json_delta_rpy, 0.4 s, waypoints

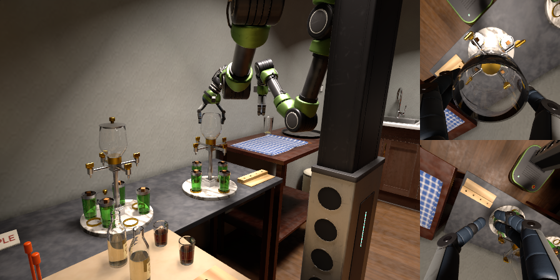R 474 -398 406, 0 0 -100, -58 82 0, 15, tips 0 -16 145, 12 16 147, -12 15 147. L 608 -165 366, -1 -1 -100, 69 72 -1, 93, tips 0 57 145, 12 -54 147, -12 -54 147. Base. Camera -383 845 608, 68 -69 -23, -71 -71 2

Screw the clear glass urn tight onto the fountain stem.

{"right": {"position": {"x": 0.0, "y": -0.1, "z": -0.1}, "grip": 0.11, "thumb": {"thumb_x": 0.0, "thumb_y": 0.2, "thumb_z": -0.1}, "index": {"index_x": 0.0, "index_y": -0.6, "index_z": 0.1}, "middle": {"middle_x": 0.0, "middle_y": 0.1, "middle_z": 0.0}}, "left": {"position": {"x": -0.3, "y": 1.4, "z": 0.0}, "rotation": {"roll": 0.4, "pitch": -0.4, "yaw": -56.1}, "grip": 0.60, "thumb": {"thumb_x": 0.0, "thumb_y": -40.3, "thumb_z": -5.7}, "index": {"index_x": 0.0, "index_y": 30.4, "index_z": -2.0}, "middle": {"middle_x": 0.0, "middle_y": 29.5, "middle_z": -2.0}}, "base": {"forward": -0.1, "left": 0.1, "turn_left": 0.0}}
